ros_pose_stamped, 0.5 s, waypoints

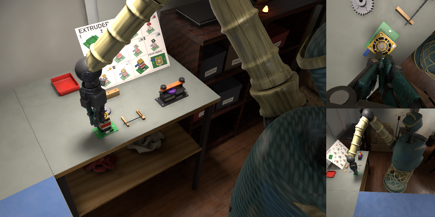R 716 -247 101, 0 0 -100, -95 32 0, 5. Base. Camera 293 447 895, 17 -71 -68, -97 -26 2
pose: {position: {x: 0.7162, y: -0.2470, z: 0.1014}, orientation: {x: -0.582, y: 0.813, z: 0.000, w: 0.003}}
gripper: {position: 0.0052}
base: {forward: 0.0000, left: 0.0000, turn_left: 0.000}

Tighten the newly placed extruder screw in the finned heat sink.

pose: {position: {x: 0.7273, y: -0.2569, z: 0.1002}, orientation: {x: -0.134, y: 0.991, z: -0.003, w: 0.002}}
gripper: {position: 0.0152}
base: {forward: 0.0002, left: 0.0001, turn_left: 0.000}
